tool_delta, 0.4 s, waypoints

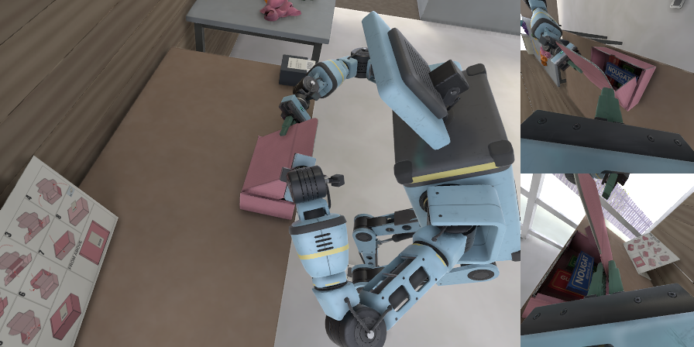R 131 829 863, -37 16 -92, -62 -78 11, 7. L 137 749 632, 2 69 72, -20 71 -68, 0. Base. Camera 1762, 5 77 64, 100 -6 0

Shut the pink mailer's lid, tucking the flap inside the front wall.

R500501501498501499494 L510425554489502500500 B500500500
